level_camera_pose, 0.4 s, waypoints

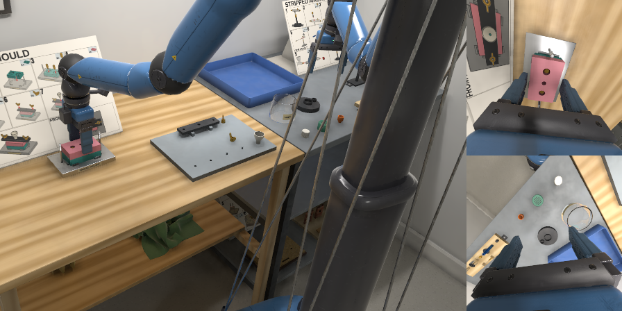R 368 646 1505, 0 100 0, -99 0 -16, 94. L -352 781 1158, 0 100 0, 65 0 -76, 66. Base. Camera 844, 5 56 83, 100 -10 0
R592662626500600500401500484094 L412695539500600500565500424066 B500500500

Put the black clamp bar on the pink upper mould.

R592661626 L424688547500600500564500423047
